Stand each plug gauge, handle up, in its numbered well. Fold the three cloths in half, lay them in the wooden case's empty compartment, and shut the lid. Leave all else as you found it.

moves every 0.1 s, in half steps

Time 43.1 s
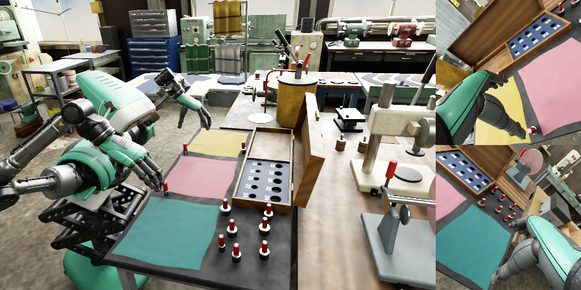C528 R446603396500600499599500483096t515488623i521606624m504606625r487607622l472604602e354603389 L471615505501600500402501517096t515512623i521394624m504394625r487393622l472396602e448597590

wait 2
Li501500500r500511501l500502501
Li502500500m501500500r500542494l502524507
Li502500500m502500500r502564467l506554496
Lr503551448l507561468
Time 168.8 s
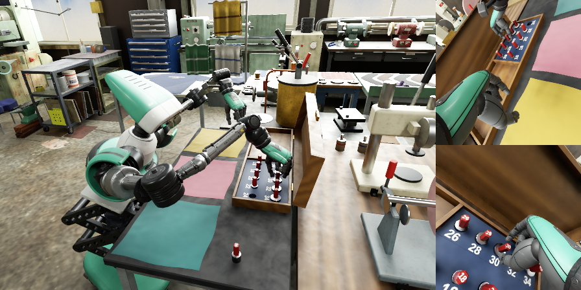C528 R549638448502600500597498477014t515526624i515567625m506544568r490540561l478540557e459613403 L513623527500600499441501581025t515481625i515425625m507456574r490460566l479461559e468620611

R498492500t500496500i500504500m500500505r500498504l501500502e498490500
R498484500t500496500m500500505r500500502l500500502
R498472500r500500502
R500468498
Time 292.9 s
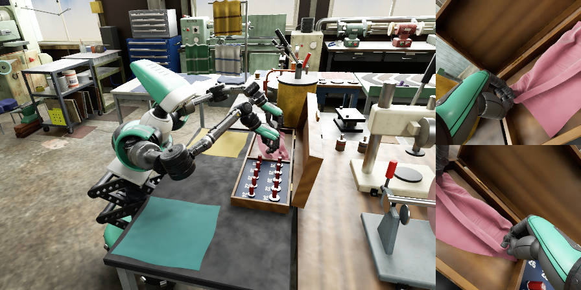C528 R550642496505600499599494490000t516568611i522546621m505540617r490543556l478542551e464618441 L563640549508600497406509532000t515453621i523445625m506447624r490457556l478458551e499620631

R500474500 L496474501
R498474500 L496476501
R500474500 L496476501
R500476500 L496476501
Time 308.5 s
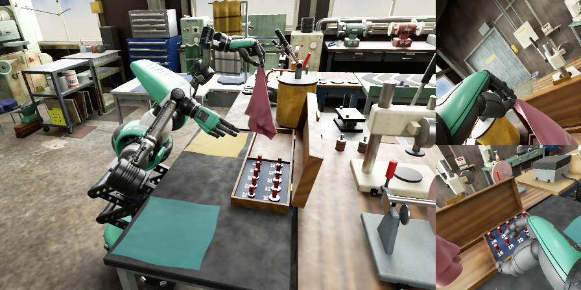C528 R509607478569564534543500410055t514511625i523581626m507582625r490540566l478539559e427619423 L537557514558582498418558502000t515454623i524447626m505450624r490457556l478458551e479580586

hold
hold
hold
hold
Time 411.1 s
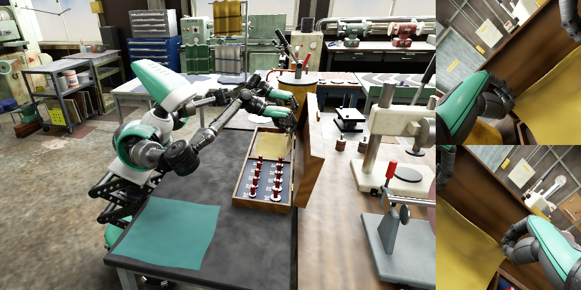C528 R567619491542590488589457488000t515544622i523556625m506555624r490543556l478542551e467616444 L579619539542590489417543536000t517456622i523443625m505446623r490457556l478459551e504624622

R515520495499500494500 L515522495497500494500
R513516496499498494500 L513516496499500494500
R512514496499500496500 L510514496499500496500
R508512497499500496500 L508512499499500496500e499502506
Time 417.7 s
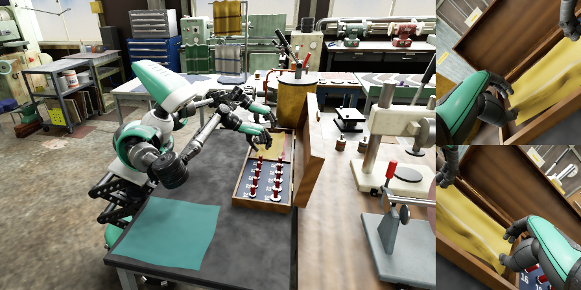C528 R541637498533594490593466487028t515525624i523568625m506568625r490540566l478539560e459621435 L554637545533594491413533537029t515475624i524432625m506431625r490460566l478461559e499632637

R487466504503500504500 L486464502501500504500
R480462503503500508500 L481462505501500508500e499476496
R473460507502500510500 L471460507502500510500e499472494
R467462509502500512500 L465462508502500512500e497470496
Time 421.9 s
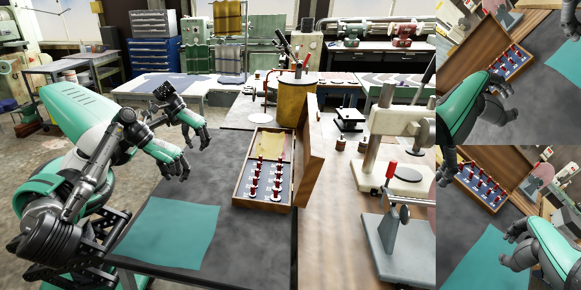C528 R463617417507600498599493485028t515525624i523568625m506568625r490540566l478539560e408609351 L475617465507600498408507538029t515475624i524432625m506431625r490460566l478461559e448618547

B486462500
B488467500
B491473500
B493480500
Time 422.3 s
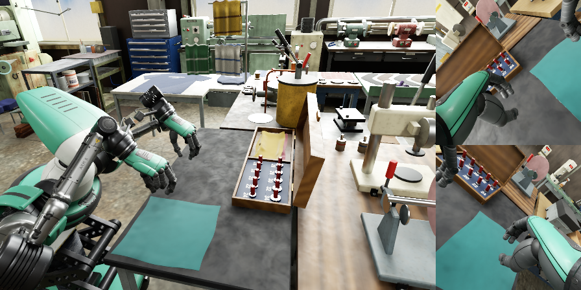C528 R456617404507600498599492485028t515525624i523568625m506568625r490540566l478539560e401609337 L468617452507600499408507538029t515475624i524432625m506431625r490460566l478461559e440618534

B495487500
B497493500
hold
B500499500
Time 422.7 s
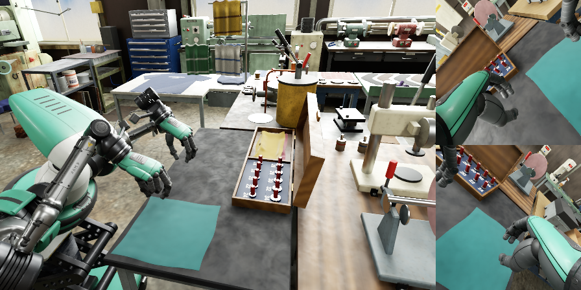C528 R454617400507600498599493485028t515525624i523568625m506568625r490540566l478539560e399609334 L466617448507600498408507538029t515475624i524432625m506431625r490460566l478461559e438618530

B499498500
B499497500
B499496500
B498496500
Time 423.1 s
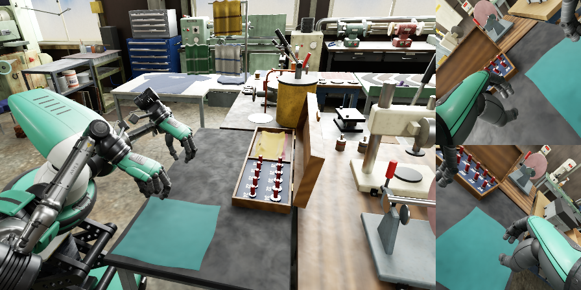C528 R453617400507600498599493485028t515525624i523568625m506568625r490540566l478539560e398609333 L466617447507600498408507538029t515475624i524432625m506431625r490460566l478461559e438618529

B498495500
B498494500
B498493500
B497493500
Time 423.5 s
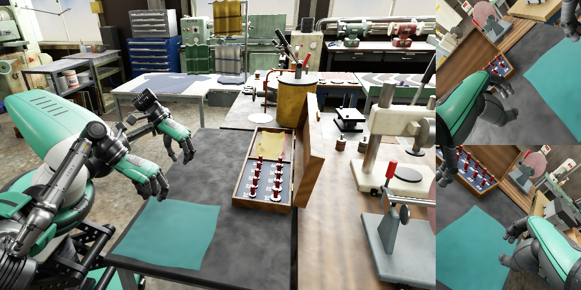C528 R452617397507600498599493485028t515525624i523568625m506568625r490540566l478539560e397609331 L464617445507600498408507538029t515475624i524432625m506431625r490460566l478461559e436618527

B497492500
B497491500
B497491500
B496491500
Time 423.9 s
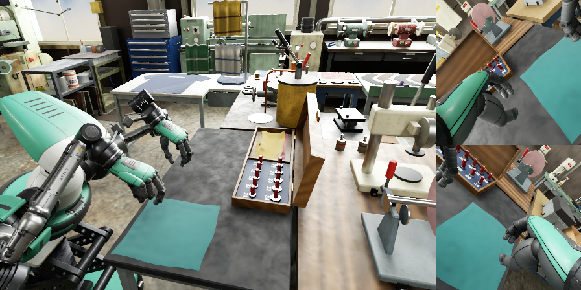C528 R450617394507600498599493485028t515525624i523568625m506568625r490540566l478539560e395609327 L462617442507600498408507538029t515475624i524432625m506431625r490460566l478461559e435618524

B496490500
B496490500
B497490500
B497490500
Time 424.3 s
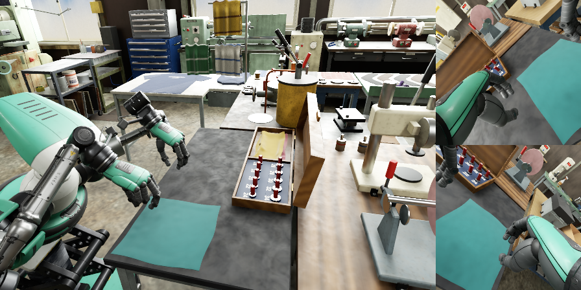C528 R448617390507600498599493485028t515525624i523568625m506568625r490540566l478539560e393609324 L460617438507600498408507538029t515475624i524432625m506431625r490460566l478461559e432618520

B496490500
B496490500
L498498500 B496490500
B496490500
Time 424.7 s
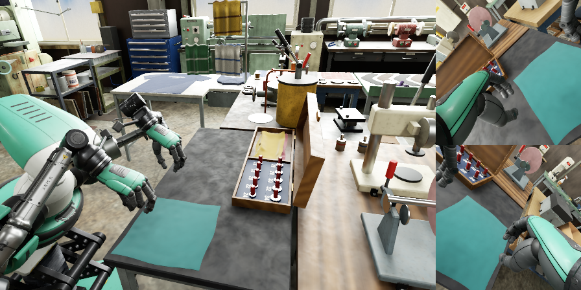C528 R446617386507600498599493485028t515525624i523568625m506568625r490540566l478539560e390609320 L458617434507600498408507538029t515475624i524432625m506431625r490460566l478461559e430618516

B497490500
B497490500
B497491500
B497492500
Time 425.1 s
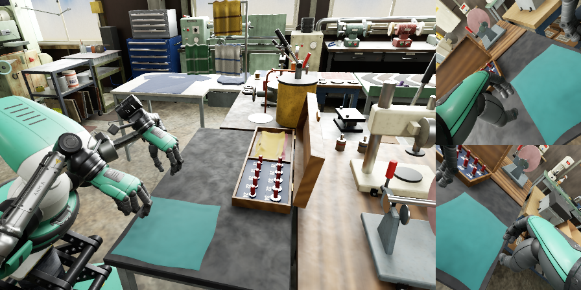C528 R444617382507600498599493485028t515525624i523568625m506568625r490540566l478539560e388609316 L456617430506600498408507538029t515475624i524432625m506431625r490460566l478461559e428618512

B497493500
B497493500
B498493500
B498494500
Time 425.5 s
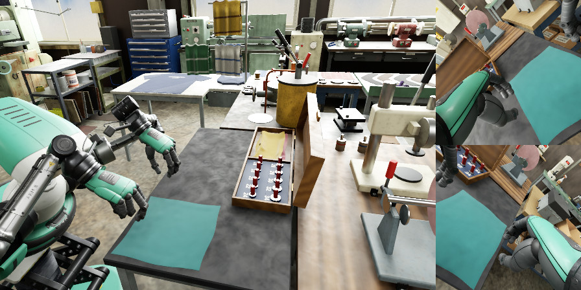C528 R442617379507600498599493485028t515525624i523568625m506568625r490540566l478539560e387609313 L454617427507600498408507538029t515475624i524432625m506431625r490460566l478461559e426618509

B498495500
B498496500
B499497500
B499498500
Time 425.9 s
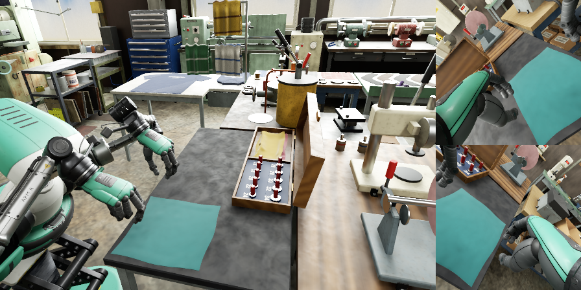C528 R441617378507600498599493485028t515525624i523568625m506568625r490540566l478539560e386609311 L453617426507600498408507538029t515475624i524432625m506431625r490460566l478461559e425618507

hold
hold
hold
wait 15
R496504501t500499500i500501500m500501500 L496504503t500501500i500499500
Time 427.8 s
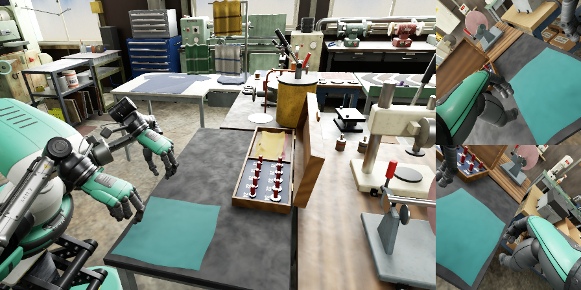C528 R441617378507600498599493485028t515525624i523568625m506568625r490540566l478539560e386609311 L453617425507600498408507538029t515475624i524432625m506431625r490460566l478461559e425618507

R492510503500502500500 L493510505500498500500e492494511
R487518506500502502500 L487518508500496502500e486494525
R483526509500504502500 L484526511500494502500e486498525
R480534511501504504500 L480534513500494502500
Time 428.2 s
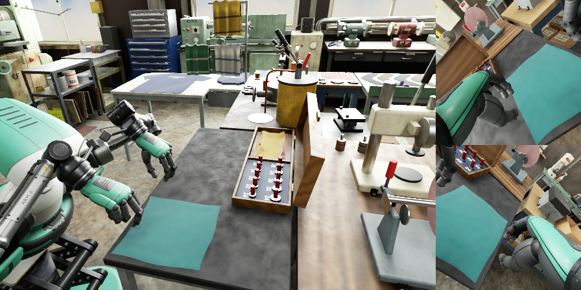C528 R438621379506600498598493484030t515524624i523569625m506569625r490540566l478539560e385610310 L451621427506600499407506536030t515476624i524431625m506431625r490460566l478461559e423617511

R476538512501506504500e493498495 L476540516501492504500
R474544514503506504500e487492494 L473546519501492504500
R472546515503506504500e491498493 L471548519501492504500
R472548515501506504500e502506498 L472548517501492504500
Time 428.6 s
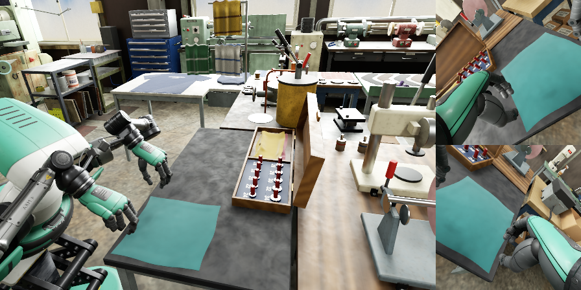C528 R433630382504600499598496479030t515524624i523569625m506569625r490540566l478539560e384610309 L445630431504600499405504531030t515476624i524431625m506431625r490460566l478461559e420621516

R476546512501504504500e504508501 L476548516501492504500
R481540509 L480542511
R485534505500502502500 L483536507
R488528502 L488528504500498500500
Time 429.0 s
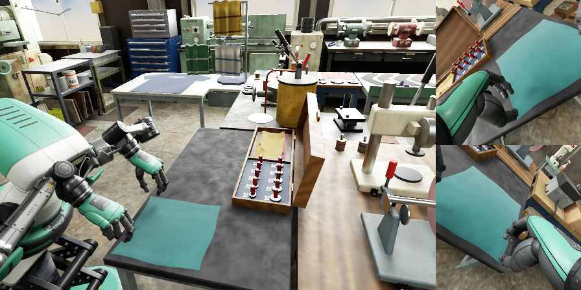C528 R429639384502600500597498477030t515524624i523569625m506569625r490540566l478539560e384612309 L441640433502600499404502527030t515476624i524431625m506431625r490460566l478461559e418624520

R492526501 L492526503
R494520501 L494520501
R496512501 L496514501
hold
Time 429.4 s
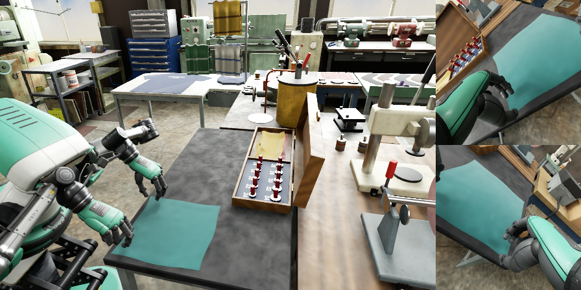C528 R428644384502600499597498477030t515524624i523569625m506569625r490540566l478539560e384614308 L440644434502600499404502526030t515476624i524431625m506431625r490460566l478461559e417626521

R500502500
R500500500
hold
L500500500
R502504500 L502504500
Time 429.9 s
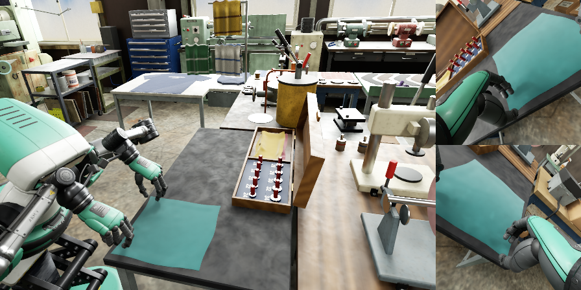C528 R428644384502600499597498477030t515524624i523569625m506569625r490540566l478539560e384614308 L440645434502600499404502526030t515476624i524431625m506431625r490460566l478461559e417626521

R506508497 L504508501
R508510497 L504510501
R506508497 L504508499
R502506498 L502506500
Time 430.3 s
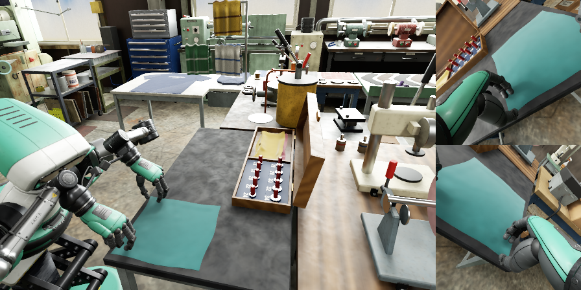C528 R429646383502600499597498477030t515524624i523569625m506569625r490540566l478539560e384615308 L441646434502600499404502526030t515476624i524431625m506431625r490460566l478461559e417627522

R500504500 L500504500
R500502500 L500502500
hold
L500500500
R498500500
hold
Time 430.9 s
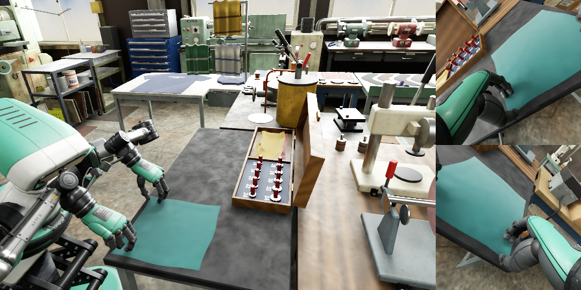C528 R429647383502600499597498477030t515524624i523569625m506569625r490540566l478539560e384616308 L441647434502600499404502526030t515476624i524431625m506431625r490460566l478461559e417628522

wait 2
R500502500 L500502500
R500504500 L500504500
L498504500
R500504500 Lm500499500
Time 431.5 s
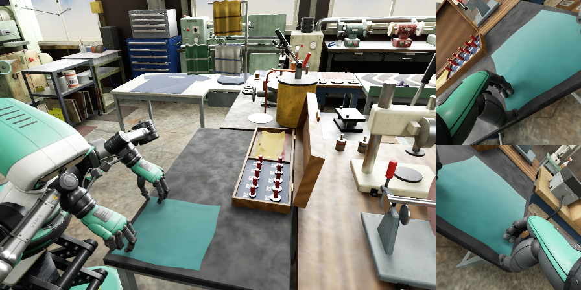C528 R429648383502600499597498477030t515524624i523569625m506569625r490540566l478539560e384616308 L441647434502600499404502526030t515475624i524431625m506431625r490460566l478461559e417628522

R500504500
R500504500 L500504500
hold
Rt501500500
hold
Lt500501501m500499501
Rt501500501 Li499501500
hold
Rm500500501
hold
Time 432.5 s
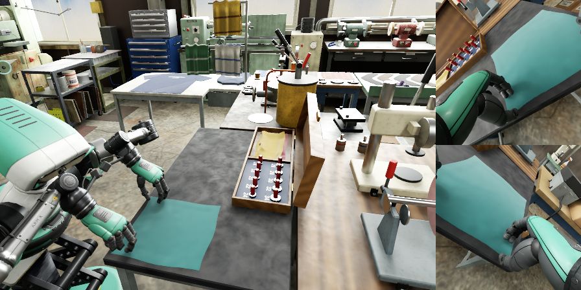C528 R429648383502600500597498477030t515524625i523569625m506569626r490540566l478539560e384616308 L441647434502600499404502526029t515475624i524431625m506431625r490460566l478461559e417628522

Rt501499500 Lt500502500i501500500
hold
R500504500
hold
Rt501502500m500499500 Lt500497500i500501500m500501500
R502504500t501507499i500499500m500497499r500500499l501500499 L502504500t501492499i499503500m500504499r500500498l501500499
R504504499t501511497i500496499m500494498r500500497l501500497 L504504499t501486497i499506499m500506498r500500497l501500497
R506504499t502517496i499494499m500492497 L506504499t501483495i499507498m500508497
R506502499t501511497m500495498r500500497l501500497 L506504499t501486496i499507498m500507498r500500497l501500497
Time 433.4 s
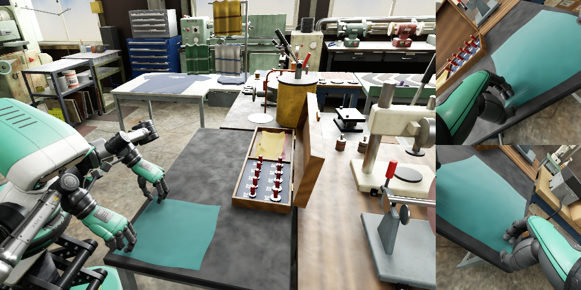C528 R430648383502600499597498477016t516534622i523566624m506564624r490540563l479539557e385616308 L442648434502600499404502526013t516464622i523436624m506437623r490460564l479461557e417628522

R504502499t501509498i500495499m500495499r500500497l501501497 L504502499r500500497l501500498
L502502500r500500497l500500498
R504502497t500504499i500496499m500497500r500500497l500500498 L502504500t500498500i500504500m500502500r500500497l500500498
R504504499t500503500i500496500m499497500r500501497l500500498 L502504500t500498500r500500497l500500498
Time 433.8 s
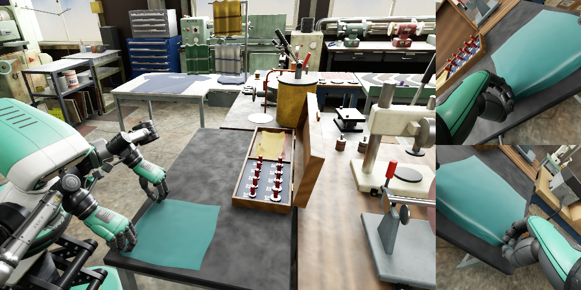C528 R430648383502600499597498477004t517542621i523562623m506560623r490540560l479540554e385617307 L443648433502600499404503526001t516457620i523440623m506441622r490460560l479460554e417628522

R504504499t500503500m499497500l500500498 L504504499t500497500i500504500m500502500l500499498
R504504499500500500500t500503499i500497500m500497499r500501498l500501498 Lt500496499i500504499m500503500r500499498l500499498
R504504499t500504499i500496500m500496499r500501498 L504506497
R504504499500500500500t500504499m500496499l500501499 L504506497t500495499i500504499m500503500r500499498l500499499
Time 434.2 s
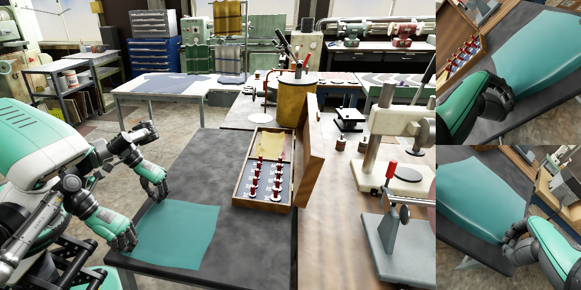C528 R431648383502600499597498477000t517543621i523559624m506558623r490541557l479540552e385617307 L443648433503600499404503526000t516457621i523443624m506444623r491459558l479460552e418629522

R504504499r500501499l500501499 L506504497500502500500r499499499l500499499
R506504499t500506498i499497499m500496499r499501499l500501499
Rm500496499l500501499 L506506499t500493498i499504499m499503499r499499499
R506506499500500500500r500501499 L508504499i499505499r500498499
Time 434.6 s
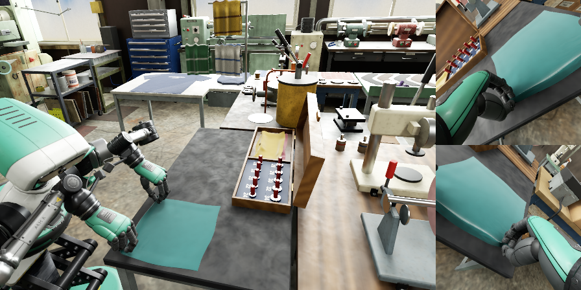C528 R432648383502600499597497477000t516543621i523558624m506556624r490542556l478541551e385617308 L444648433503600499404503527000t516457622i523443624m506445623r490459557l478459551e418629522

R508504497t500507498 L508504499
Ri500496499 Lm500503499
L506506499t500492497
R504506499m500496499 Lm500503499
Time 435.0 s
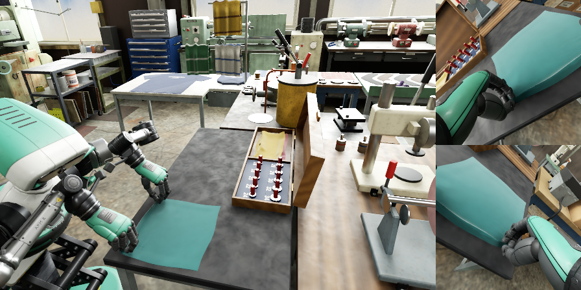C528 R432648382503600499597497477000t517542622i523558624m506556624r490543556l478542551e385617307 L444648433503600499404503527000t516458622i523444624m506445624r490457556l478458551e418629521

Rm500496498 Li499505499
Rt500508497
Rm500496498
Lt501491497m500504498
R504504499 L502504500
R504500501 L502500498
R504492501 L502494498
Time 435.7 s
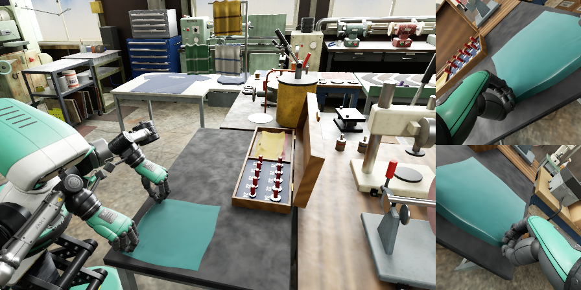C528 R433648383502600499597498477000t517543622i523558624m507556624r490543556l478542551e385617308 L444647433502600499404503527000t516458622i523445625m506446624r490457556l478458551e418629521

R502484502 L502486498t501490497
R502476502500500498500 L500476498500500498500i499505498
R502470502499500496500m499495498 L500470498499502496500i499506498
R506466501499500496500 L506468499499502494500m500505498
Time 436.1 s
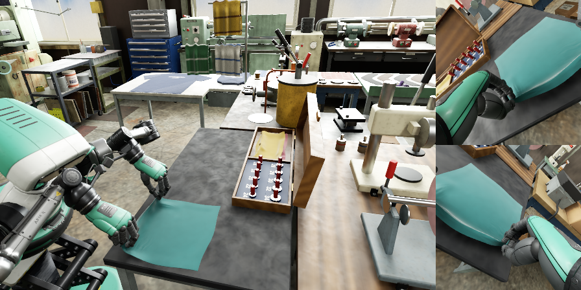C528 R433644383504600499597496477000t517543622i523558624m506556624r490543556l478542551e385615308 L445643432504600499404504527000t516457623i523444625m506446624r490457556l478458551e419627520

R514464500499500494500 L514464498499504494500
R520458499497500492500 L517458495499504492500t500490496
R522454496497500492500 L521454494499506492500
R522452496499500492500 L523452494499506492500
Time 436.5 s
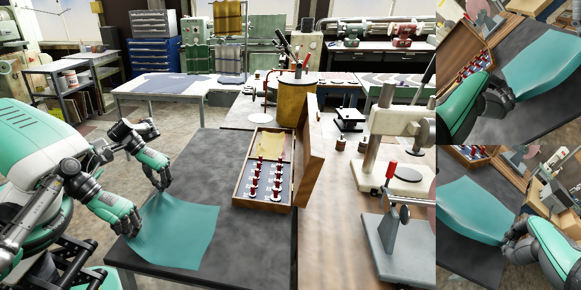C528 R438633382509600497597491477000t517543622i523558624m506555624r490543556l478542551e386612310 L449633431509600498405510531000t516457623i523444625m506446624r490457556l478458551e420625518

R521450494498500490500e497482505 L523450492498506490500
R523448490496498490500i499495498e494482503 L523450490498506490500
R522448488496498490500e495482505 L523450490499506492500e504478487
R522448488499500492500 L524450488499504492500
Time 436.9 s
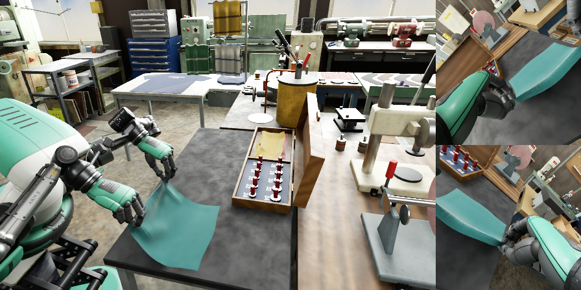C528 R443622380516599496596484478000t517543622i523557624m506555624r490543556l478542551e386609312 L454622429515599496408516535000t516457623i523444625m506446624r490457556l478458551e421621515

R520448489498500490500i499496499 L522450488498504490500
R520450487496500490500 L522450488498506490500
R520450487496500490500 L522450488498506490500
R520448489499500492500 L522450488498506490500
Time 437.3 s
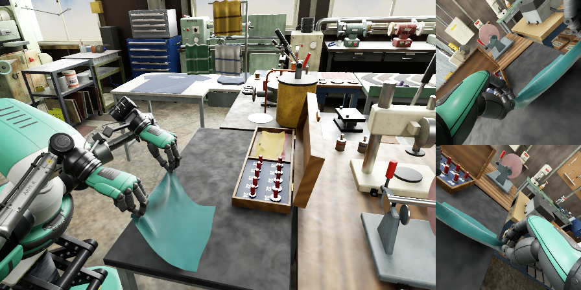C528 R447613377521598494595478478000t517543622i523557624m506555624r490543556l478542551e386606313 L459613427521598495410521538000t516457623i523444625m506446624r490457556l478458551e423617511

R521448490499500492500t500508497 L521448490499504492500
R519446493499500492500 L521448490499504492500
R519448493499500492500e498480511 L521448492499504492500
R519448493497500492500e496476513 L519448493499506492500
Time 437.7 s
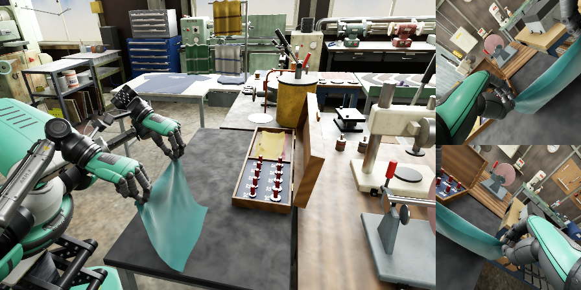C528 R452600375527596493594473479000t517543622i523557624m506555624r490543556l478542551e386602315 L464600424527596493413527541000t516457623i523444625m506446624r490457556l478458551e424613507

R519448493497500492500 L519448491499506492500
R517450493499500492500 L519452493499504492500
R517454493499500492500 L517456493499504492500
R515458495499500494500 L513460494e496480488
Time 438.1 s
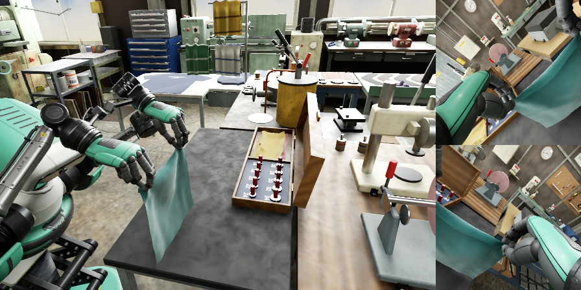C528 R456590374531595491592468479000t517543622i523557624m506555624r490543556l478542551e386598318 L468590423531595491416532544000t516457623i523444625m506446624r490457556l478458551e424609503

R512462496499500494500 L511462494499502494500
R510468496499500494500 L512466496499502494500
R510470496 L510470496499504494500
R508476499499500496500 L508476497
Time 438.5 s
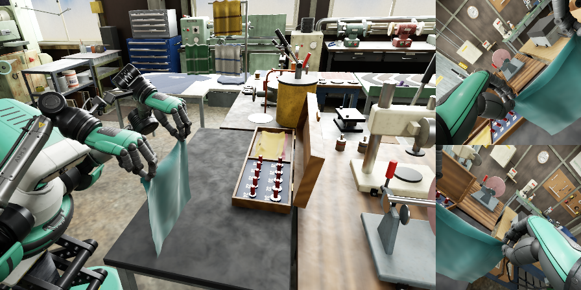C528 R459583373534594491591465479000t517543622i523557624m506555624r490543556l478542551e387596321 L471583422534593490418535546000t516457623i523444625m506446624r490457556l478458551e424605500

R506480499 L506480499
R504484497 L504486497498500498500
R502488498500500498500 L502490498
R502494500 L502494500500502498500
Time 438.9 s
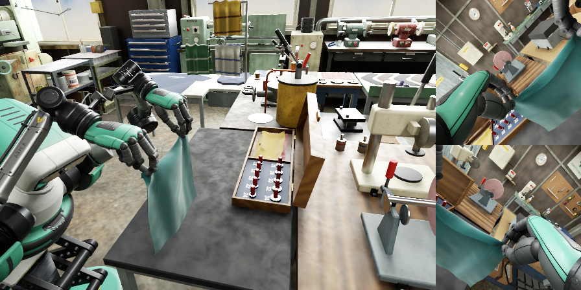C528 R460580373535593490591463480000t517543622i523557624m506555624r490543556l478542551e387595322 L472581421535593489419536546000t516457623i523444625m506446624r490457556l478458551e424604498

hold
hold
hold
hold
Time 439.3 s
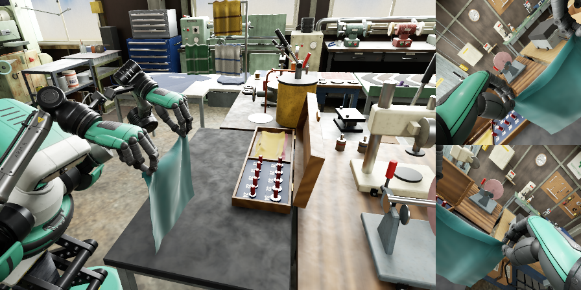C528 R460580373536593490591463480000t517543622i523557624m506555624r490543556l478542551e387595322 L472580421535593489419536546000t516457623i523444625m506446624r490457556l478458551e424604498

hold
hold
hold
hold
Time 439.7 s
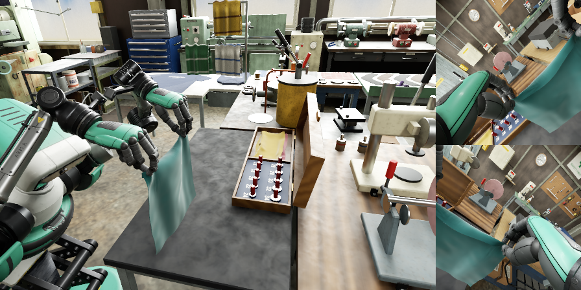C528 R460580373536593490591463480000t517543622i523557624m506555624r490543556l478542551e387595322 L472580421535593489419536546000t516457623i523444625m506446624r490457556l478458551e424604498

hold
hold
hold
hold
